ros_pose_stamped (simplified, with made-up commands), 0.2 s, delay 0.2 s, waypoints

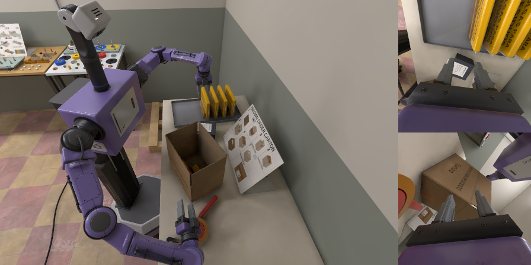R 469 -259 138, -38 92 -12, -68 -19 71, 49. L 402 422 254, 1 -1 -100, 93 38 0, 48. Base. Camera 599 -590 961, -15 68 -72, 97 22 1
right_pose: {position: {x: 0.4693, y: -0.2594, z: 0.1380}, orientation: {x: -0.413, y: 0.623, z: 0.653, w: 0.126}}
right_gripper: {position: 0.0493}
left_pose: {position: {x: 0.4019, y: 0.4223, z: 0.2544}, orientation: {x: 0.559, y: 0.829, z: -0.003, w: 0.006}}
left_gripper: {position: 0.0480}
base: {forward: 0.0000, left: 0.0000, turn_left: 0.000}

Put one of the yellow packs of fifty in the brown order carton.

right_pose: {position: {x: 0.4692, y: -0.2589, z: 0.1379}, orientation: {x: -0.413, y: 0.623, z: 0.653, w: 0.126}}
left_pose: {position: {x: 0.3948, y: 0.5358, z: 0.2332}, orientation: {x: 0.548, y: 0.836, z: 0.000, w: 0.003}}
base: {forward: 0.0010, left: 0.0000, turn_left: 0.000}
